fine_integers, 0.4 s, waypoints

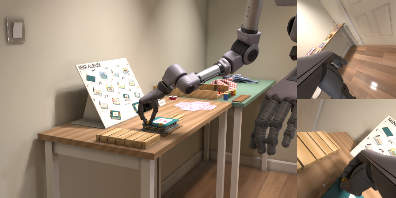R 377 -472 51, 4 -3 -100, 77 -63 5, 7, tips 14 32 125, 21 54 125, 5 55 125, -12 43 56, -28 40 51. L 592 424 239, 0 0 -100, -100 0 0, 96, tips 15 12 123, 26 -105 124, 5 -106 125, -16 -106 122, -40 -102 103. Base. Camera 1124 891 439, -47 -86 -19, -88 48 1
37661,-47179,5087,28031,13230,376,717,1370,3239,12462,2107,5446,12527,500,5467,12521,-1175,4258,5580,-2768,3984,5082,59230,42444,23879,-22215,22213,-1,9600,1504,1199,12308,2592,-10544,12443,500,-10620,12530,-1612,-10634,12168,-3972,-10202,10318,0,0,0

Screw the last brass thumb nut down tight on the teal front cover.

37705,-47372,4984,30822,-1180,38,0,1633,4273,12215,2112,4896,12337,500,5055,12398,-1164,4262,5573,-2727,3911,5129,59266,42489,23914,-22214,22214,0,9600,1500,1196,12309,2592,-10541,12444,500,-10617,12530,-1612,-10634,12168,-3972,-10201,10319,-1,-24,1
